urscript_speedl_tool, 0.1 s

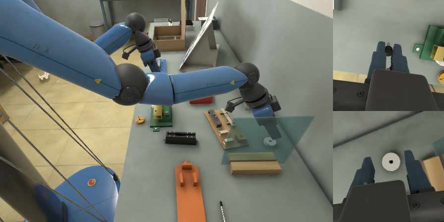R 329 468 462, 56 82 -11, -19 0 -98, 50. L -55 429 770, 30 95 1, 1 1 -100, 12. Base. Camera 538, -2 64 77, 100 4 0

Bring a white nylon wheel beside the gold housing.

speedl(in_tool([-0.030, -0.004, 0.053, 0.00, 0.00, 0.00]), a=5) # right
rq_move(120) # right
speedl(in_tool([0.000, 0.000, 0.000, 0.00, 0.00, 0.00]), a=5) # left
rq_move(255) # left
set_base([0.000, 0.000, 0.00])
